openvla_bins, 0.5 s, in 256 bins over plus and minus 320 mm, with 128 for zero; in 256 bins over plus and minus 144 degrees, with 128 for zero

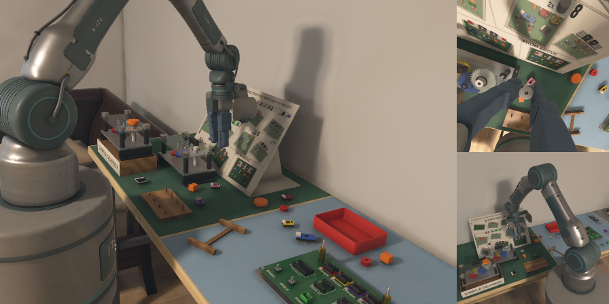R -18 -27 1287, 0 96 27, 56 23 -80, 22. Base. Camera 1363, 5 -94 -35

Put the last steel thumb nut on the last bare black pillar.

118 124 141 128 117 123 41 128 128 128
